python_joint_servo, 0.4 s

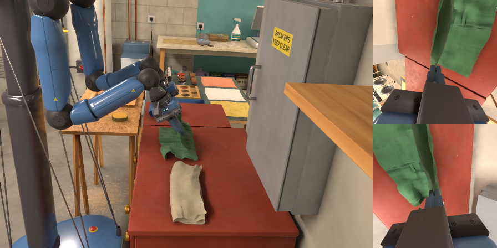R joints -7 -5 125 -4 -89 -83, 492 -180 1013, 53 -1 -85, 85 -1 53, 2. L joints -35 4 116 -18 -92 -60, 489 11 1013, 53 0 -85, -85 0 -53, 3. Torso joints 776. Base. Camera 418 -1292 1530, 8 91 -40, 100 -6 6
right.servo_j([-0.126, -0.092, 2.190, -0.075, -1.548, -1.455])
right.gripper.move(0.002)
left.servo_j([-0.612, 0.063, 2.018, -0.307, -1.607, -1.048])
left.gripper.move(0.003)
torso.move(0.776)
base.move(0.000, 0.000, 0.000)

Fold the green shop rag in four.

right.servo_j([-0.133, -0.135, 2.202, -0.083, -1.495, -1.448])
right.gripper.move(0.003)
left.servo_j([-0.631, 0.028, 2.030, -0.325, -1.570, -1.024])
left.gripper.move(0.004)
